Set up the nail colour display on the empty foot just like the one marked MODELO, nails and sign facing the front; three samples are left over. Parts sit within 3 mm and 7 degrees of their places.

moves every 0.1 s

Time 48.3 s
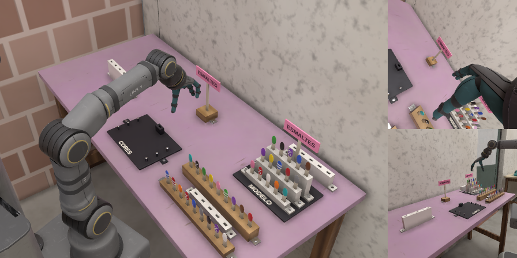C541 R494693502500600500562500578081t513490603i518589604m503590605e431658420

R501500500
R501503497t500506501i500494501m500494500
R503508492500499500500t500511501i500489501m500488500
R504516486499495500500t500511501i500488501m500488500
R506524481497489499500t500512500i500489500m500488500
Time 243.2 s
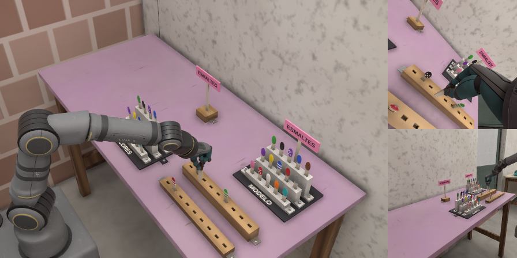C541 R504728473502600501582498557000t512533605i515546606m506537555e413661431

R456494558501502499500
R457493559
R458493561501501499500t503509497
R460492562501501500500
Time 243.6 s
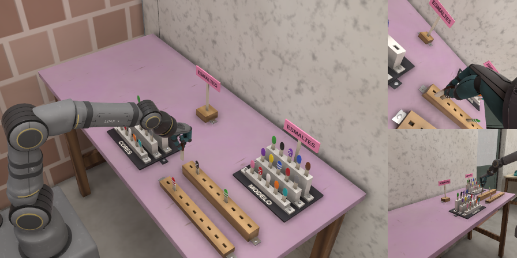C541 R490726492503600502583496556000t513533605i515546606m506537555e405659434

R462492563502502500500
R464492564
R467493564501501499500
R470494562501501499500
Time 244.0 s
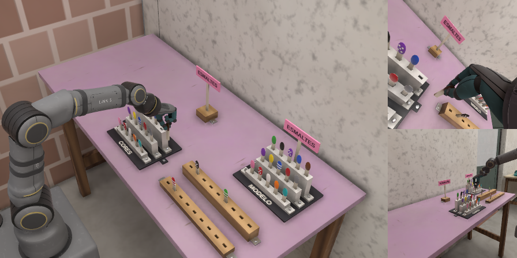C541 R479723513504600502584495555000t513533605i515546606m506537555e405659437

R477497551
R485501538
R492502522
hold
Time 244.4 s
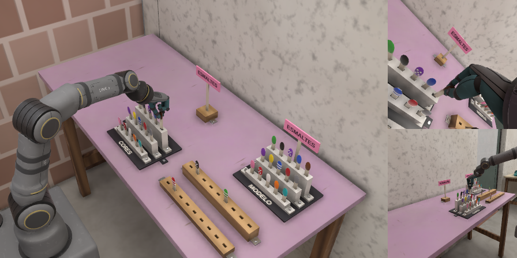C541 R474723525504600503584495554000t513533605i515546606m506537555e409661442

hold
hold
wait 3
R502500498
hold
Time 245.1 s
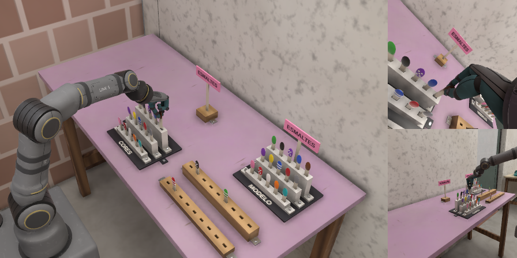C541 R473723525504600503584494554000t513533605i515546606m506537555e410661443

hold
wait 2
R500499499501502499500
R500500498502506497500
R499501498503508496500
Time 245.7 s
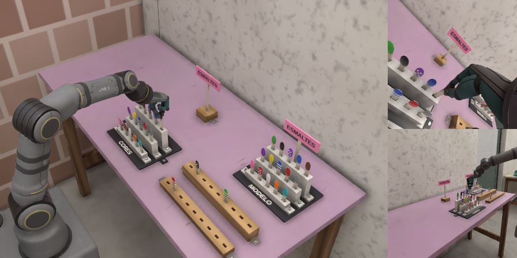C541 R474723525506600504585493552000t513533605i515546606m506537555e409661442

R500502498
R500503499501504498500
R501505499
R500506500
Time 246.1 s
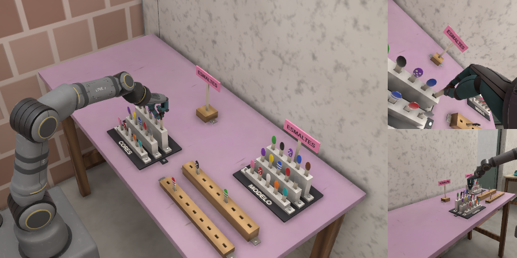C541 R474724525509599505588490547000t513533605i515546606m506537555e408661442

R501507500t503509497
R501508500
R501508499
R501508499
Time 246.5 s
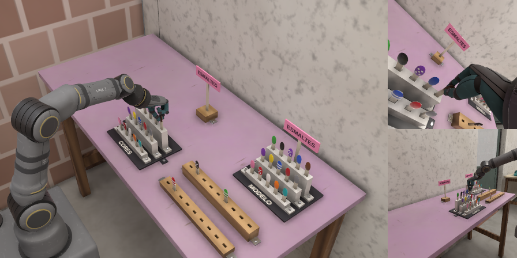C541 R474727525509599505588490547000t514533605i515546606m506537555e408661443

R500507499
hold
R500502500
hold
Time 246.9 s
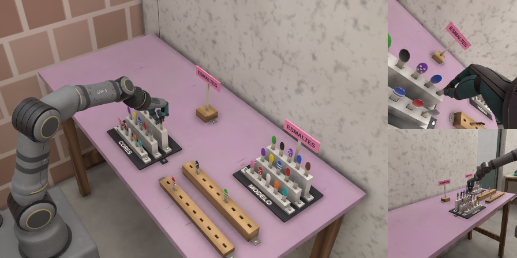C541 R473729525509599505588490547000t514533605i515546606m506537555e409661443

R501500500
hold
hold
Rt501505498i500495498
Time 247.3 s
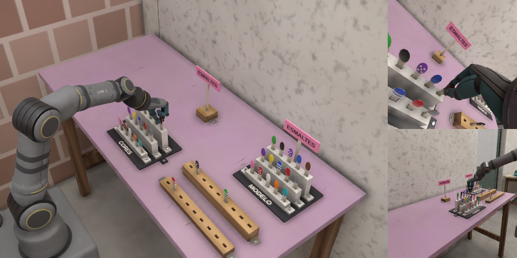C541 R474729525509599505588490547000t514533605i515546606m506537555e409661443

R501499499t500501500i500499500
Rt500499500i500501500
Rt500499500i500501500
Rt500498500i500502500
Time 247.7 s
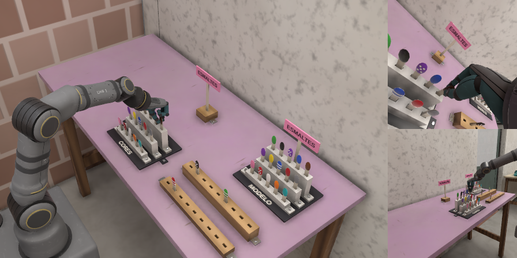C541 R474729524509599505588490547000t513530605i514546606m506537555e409661443

R500498500t501498500i500504500
R500494500t501493499i499511499m500500503
R500487500t500493499i498513498m500500505
R501477499t499496499i498507498m500500505
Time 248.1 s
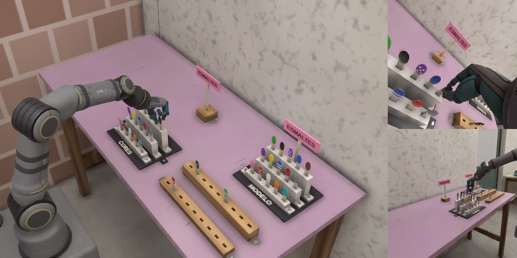C541 R473727525509599505588490547007t514525605i514552606m506537557e408661443

R501468499t499500500i499502500m500500504
R501469499m500499503
R500474500i500498500m500500502
R500485500
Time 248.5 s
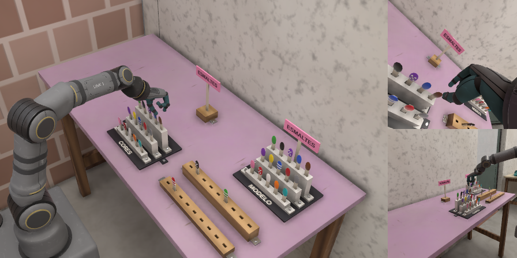C541 R474718524509599505588489547009t513525605i513555606m506536561e407660441

hold
hold
R501499500
hold
hold
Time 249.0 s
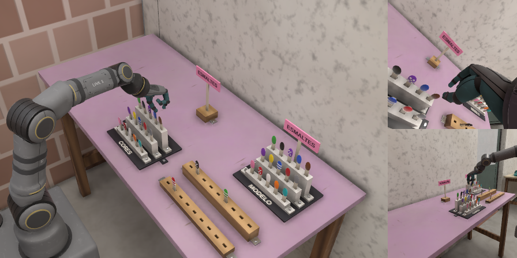C541 R474716525509599505588490547008t513525605i513554605m506537562e406660441

B503502500
B510509500
B521519499
B532530499
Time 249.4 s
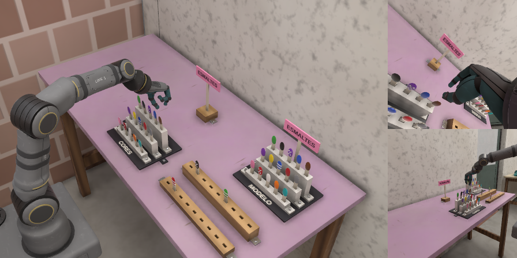C541 R475716531509599506588489547008t513525605i513554605m506537562e408660446

B541537499
B546542499
B547543499
B545541499
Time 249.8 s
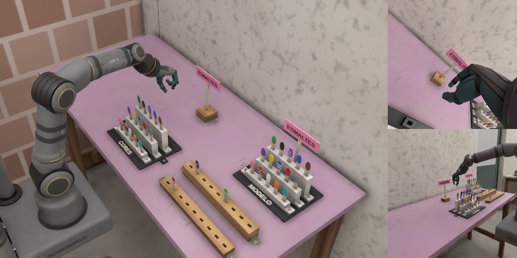C541 R480716552509599505588490547008t513525605i513554605m506537562e413660469

B540536499
B533529499
B522520499
hold
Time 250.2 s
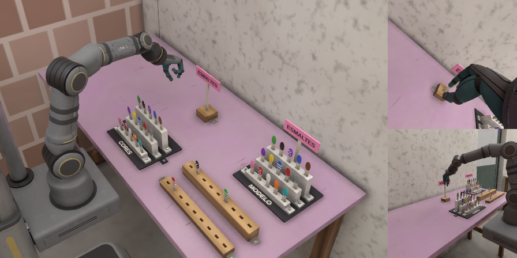C541 R485716571509599505588490546008t513525605i513554605m506537562e417660487

hold
hold
hold
hold
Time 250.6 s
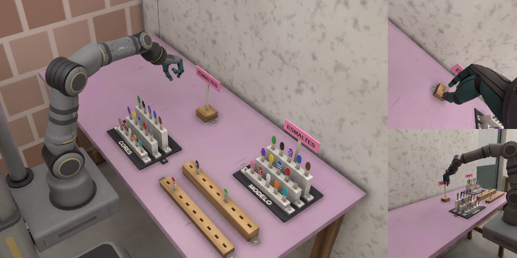C541 R484716570509599505588490546008t513525605i513554605m506537562e417660487

hold
hold
R508495499
R518490499499499501500
R536484499498496503500
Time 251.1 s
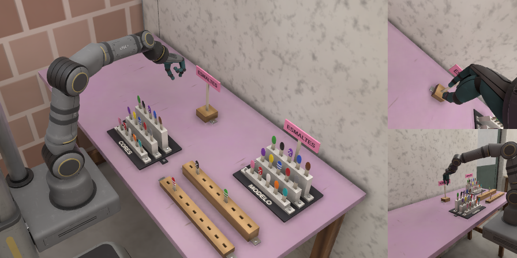C541 R487714570509600505588490547008t513525605i513554605m506537562e418660488

R552480499497493505500
R565479500496490506500
R568481501496489506500
R556491500497492505500
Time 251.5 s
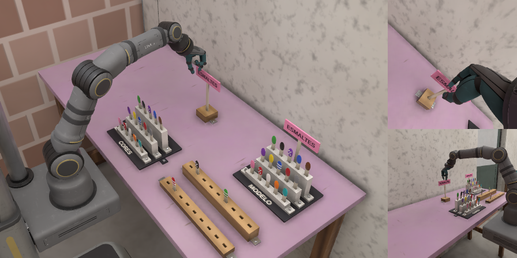C541 R506708570501600500583499556008t513525605i513554605m506537562e432666493

R540500500499495503500
R522504499
R510503500
hold
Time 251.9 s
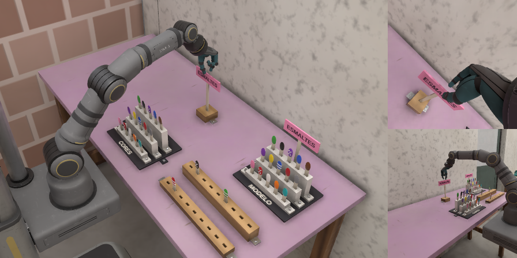C541 R514709570499600500581501558008t513525605i513554605m506537562e440673497

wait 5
R500499500
hold
hold
hold
R500506500
R500512499t500503500i500498500
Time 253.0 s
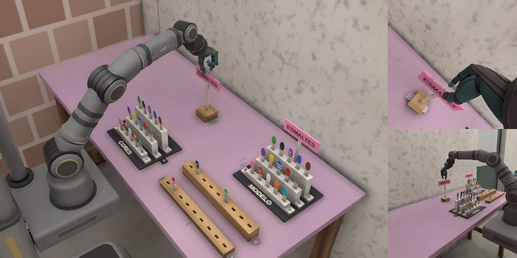C541 R514709570500600500581500558008t513525605i513554605m506537562e440673497

R500517499t500506500i500496500
R500517499
R500513499t500505500i501496500
Rt500505500i501496500
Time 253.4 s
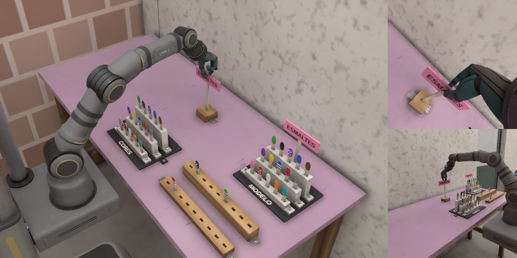C541 R514714570500600500581500558000t513530605i513550605m506537562e440672496

Rt500505500i501496500
R501499500t500505500i500495500
R501493500t500503499i500498499
R500486500t501507497i501494497m500500499
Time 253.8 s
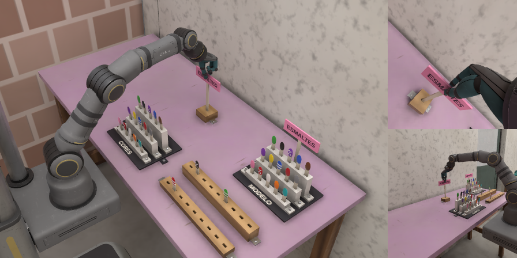C541 R514715570500600500581500558000t513533605i513548606m506537562e440672496

R497476498i501493497m500500497
R492470495t500508497i501492498
R479476487m500500497
R465487479500501499500m500500497
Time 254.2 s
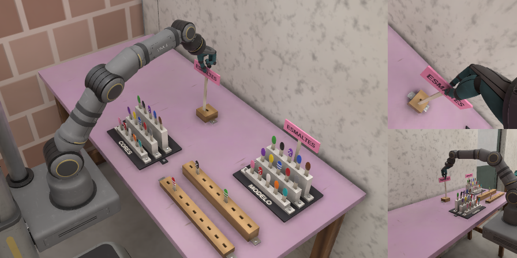C541 R512707569500600500581500558000t512534604i513547606m506537559e438671495

R452496472t501508498
R445500468500502499500
R443499466500503500500m500500497
R443496465501503500500
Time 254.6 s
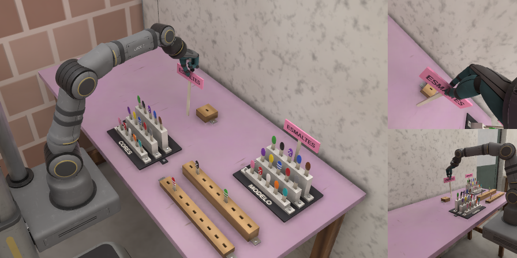C541 R495706560502600501582498557000t512534605i513547606m506537556e421661485

R443491466501503500500
R445488467
R450490470500502500500
R458495474
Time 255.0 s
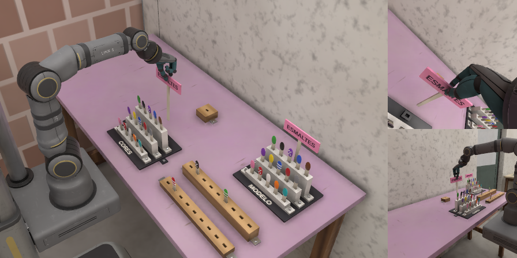C541 R477703549503600502584497554000t512534605i513547606m506537554e399658477

R472505482
R486511491
R496511497
R500507499
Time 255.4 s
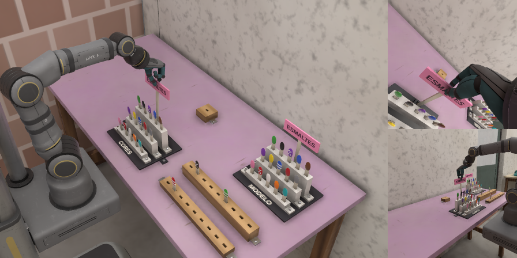C541 R470705545502600502584497554000t512534605i513547606m506537554e391659474

hold
hold
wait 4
R502500500
hold
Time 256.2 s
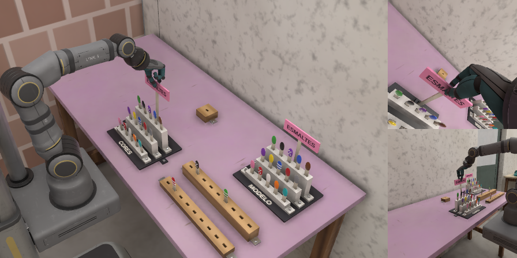C541 R470706545502600502584497554000t512534605i513547606m506537554e391659474

hold
R501500500
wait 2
R500500500501501499500t502507497
R500501500502502497500
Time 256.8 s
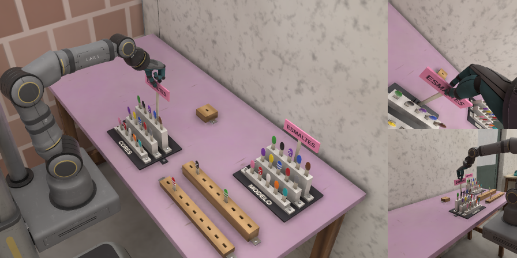C541 R470706545503600502584497554000t512534605i513547606m506537554e391659474

R499502500503503496500
R499503500503504496500
hold
hold
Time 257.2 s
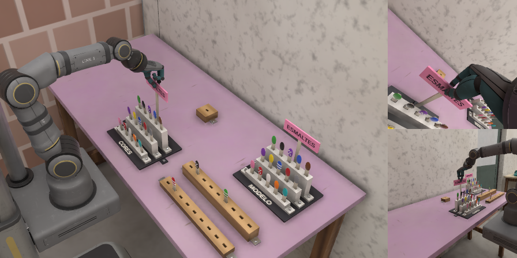C541 R470707545507600505586492550000t513534604i513547606m506537554e388660473

hold
hold
R501500500500499499500
R501500500500497498500
R501501499500497497500
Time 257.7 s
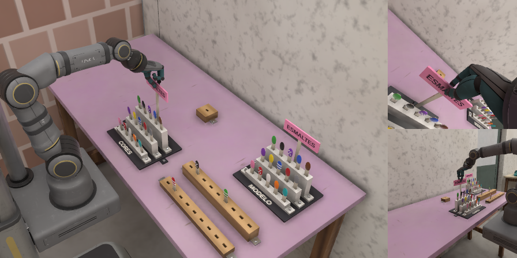C541 R470707545508600505586491551000t513534604i513547606m506537554e388660473

R501501499
R501503499501499499500
R501504500
R501506500
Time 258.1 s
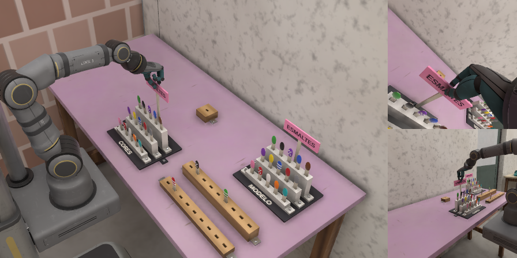C541 R470708545510599506584489553000t513534604i513547606m506537554e387660473

R501507500
R501508500
R501508500
R501507500
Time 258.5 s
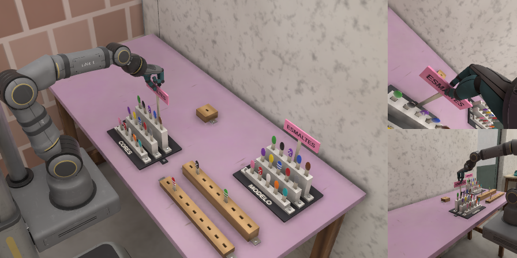C541 R470710545509599506584489553000t513534604i513547606m506537554e387660473

R501507500
R501507500
R501507500
R501506500
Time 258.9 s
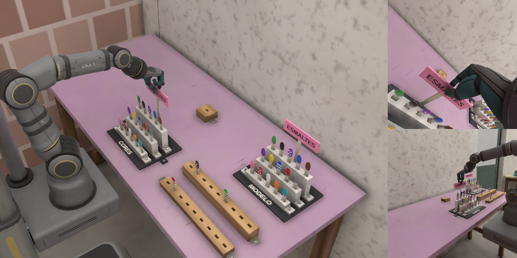C541 R470713545509599506584489553000t513534604i513547606m506537554e388660473

hold
hold
R501500499
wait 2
R501500500t501504499i501495498
Rt500501500i500499500
Rt500499500i500501500
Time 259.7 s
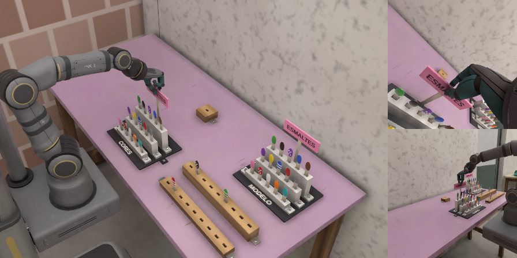C541 R470713545510599506584489553000t513533605i513548606m506537554e388660473

Rt500499500i500502500
Rt500498500i500502500
R501499500t500497500i499503500
R501495500t500492500i499507500m500500502
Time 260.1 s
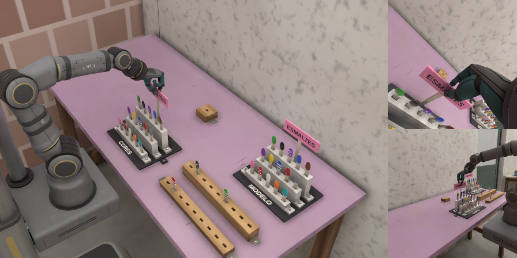C541 R470713545509599506584489553001t512530605i513550606m506537554e388660473

R501489500t500492500m500500504e496501502
R501478500
R501468500t500499500i500499500
R501460500t500495500i500504500m500500502
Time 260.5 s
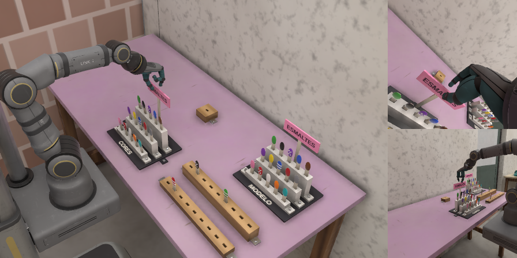C541 R470706545510599506584489553010t512524605i513555606m506537558e387660473

R501459500t500490500i500509500
R501466500t500485500i500515500m499500502
R501476500t500483500i500517500m499500502
R501486499m500500503
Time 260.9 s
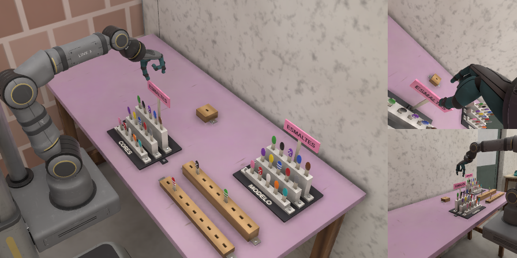C541 R470696545509599506584489553034t512508605i513572606m505537561e387660473

Ri500507499
hold
hold
hold
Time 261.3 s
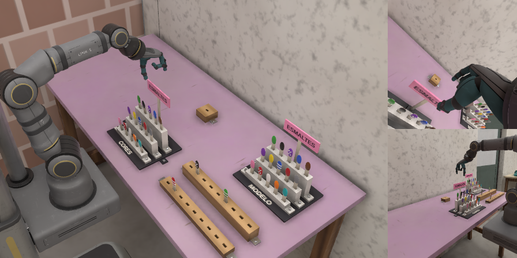C541 R470695545509599506584489553041t512503605i513576605m506537562e387660473

hold
hold
hold
hold
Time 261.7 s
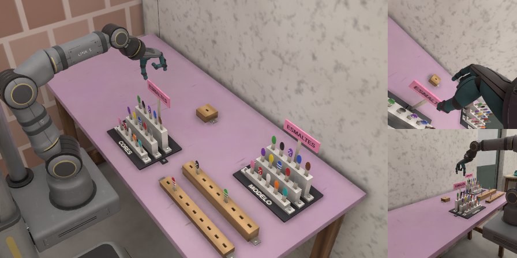C541 R470695545510599506584489553041t512503605i513576605m506537562e387660473

hold
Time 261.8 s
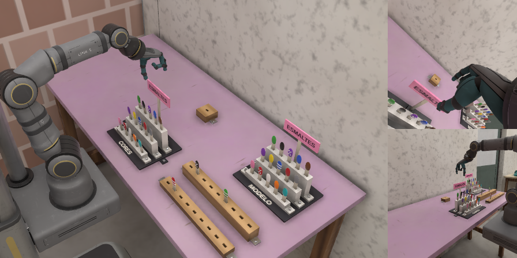C541 R470695545510599506584489553041t512503605i513576605m506537562e387660473

R501500500
hold
hold
hold
R501500500
done
